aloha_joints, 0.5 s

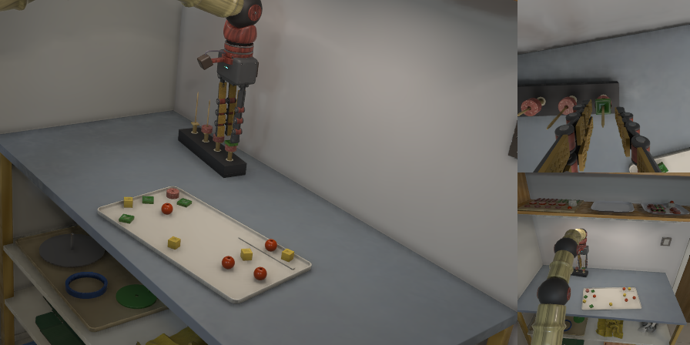R joints -16 53 10 46 0 70 9, 808 229 102, 1 0 -100, 12 -99 0, 33. Torso joints 29. Base. Camera 134 -1196 691, 43 81 -40, 90 -42 12
[-0.285, 0.921, 0.176, 0.804, -0.001, 1.225, 0.164, 0.25, 0.029, 0.000, 0.000, 0.000]

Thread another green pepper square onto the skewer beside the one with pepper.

[-0.292, 0.678, 0.287, 1.061, 0.001, 1.108, 0.292, 0.25, 0.029, 0.000, 0.000, 0.000]
